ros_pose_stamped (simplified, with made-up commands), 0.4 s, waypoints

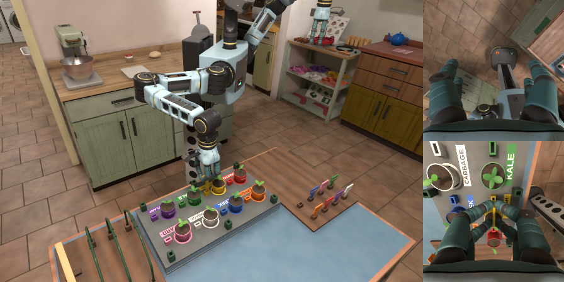R 161 -546 131, -1 0 -100, -81 58 0, 0, tips 19 -6 131, 19 8 132, -19 8 130, -19 -7 130. L 415 186 464, 0 0 -100, 0 -100 0, 112, tips 19 66 131, 19 -66 131, -19 -66 131, -19 66 131. Base. Camera 422 -1180 753, -30 77 -57, 93 37 1
right_pose: {position: {x: 0.1613, y: -0.5457, z: 0.1315}, orientation: {x: 0.458, y: -0.889, z: 0.000, w: 0.003}}
right_gripper: {position: 0.0000}
right_thumb: {thumb_x: 0.0186, thumb_y: -0.0064, thumb_z: 0.1312}
right_index: {index_x: 0.0186, index_y: 0.0084, index_z: 0.1315}
right_middle: {middle_x: -0.0186, middle_y: 0.0077, middle_z: 0.1305}
right_ring: {ring_x: -0.0186, ring_y: -0.0074, ring_z: 0.1302}
left_pose: {position: {x: 0.4146, y: 0.1857, z: 0.4642}, orientation: {x: -1.000, y: 0.000, z: 0.001, w: 0.000}}
left_gripper: {position: 0.1117}
left_thumb: {thumb_x: 0.0186, thumb_y: 0.0661, thumb_z: 0.1310}
left_index: {index_x: 0.0186, index_y: -0.0661, index_z: 0.1310}
left_middle: {middle_x: -0.0186, middle_y: -0.0661, middle_z: 0.1310}
left_ring: {ring_x: -0.0186, ring_y: 0.0661, ring_z: 0.1310}
base: {forward: 0.0000, left: 0.0000, turn_left: 0.000}

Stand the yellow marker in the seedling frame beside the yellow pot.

right_pose: {position: {x: 0.1622, y: -0.5466, z: 0.1233}, orientation: {x: 0.466, y: -0.885, z: -0.004, w: 0.006}}
right_thumb: {thumb_x: 0.0186, thumb_y: 0.0046, thumb_z: 0.1263}
right_index: {index_x: 0.0186, index_y: -0.0097, index_z: 0.1225}
right_middle: {middle_x: -0.0186, middle_y: -0.0062, middle_z: 0.1235}
right_ring: {ring_x: -0.0186, ring_y: 0.0063, ring_z: 0.1231}
left_pose: {position: {x: 0.4147, y: 0.1854, z: 0.4642}, orientation: {x: -1.000, y: 0.000, z: 0.001, w: 0.000}}
base: {forward: 0.0001, left: 0.0000, turn_left: 0.000}
